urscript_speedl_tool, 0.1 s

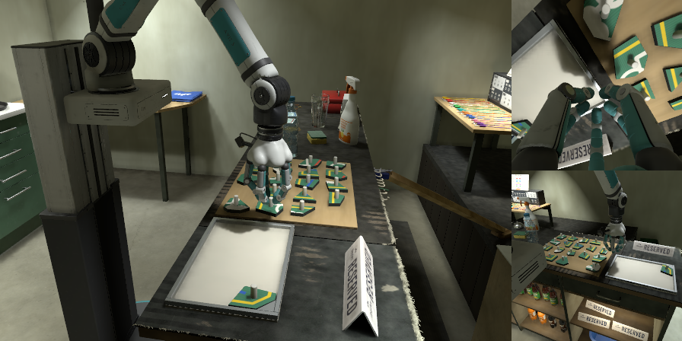R 34 414 852, 0 100 0, 99 0 -11, 24, tips 0 -20 147, 19 -7 147, 11 16 146, -12 16 146, -19 -6 147. Base. Camera 505, 0 38 93, 100 0 0

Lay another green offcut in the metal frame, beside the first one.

speedl(in_tool([0.241, 0.004, 0.005, 0.00, 0.00, 0.00]), a=5)
rq_move(215)
set_thumb([0.000, 0.000, 0.000])
set_index([0.000, 0.000, 0.000])
set_middle([0.000, 0.000, 0.000])
set_ring([0.000, 0.000, 0.000])
set_little([0.000, 0.000, 0.000])
set_base([0.000, 0.000, 0.00])
